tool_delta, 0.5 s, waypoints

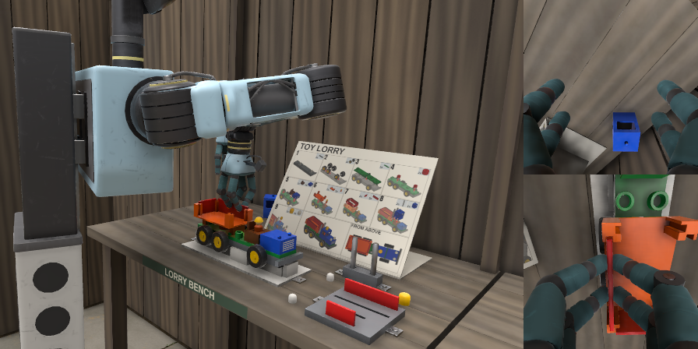R -54 271 1054, -2 100 0, -70 -1 -72, 0, tips 19 -8 130, 19 7 131, -19 7 130, -19 -7 130. L -104 229 1354, 0 100 0, 11 0 99, 87, tips 18 52 131, 19 -52 131, -19 -51 131, -19 52 132. Base. Camera 389, 1 18 98, 100 -4 0

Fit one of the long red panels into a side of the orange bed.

R500500500500500500516t500491501i500510501m500509501r500491501 L500500500500500500499t500500500i500500500m500500500r500500500 B500500500
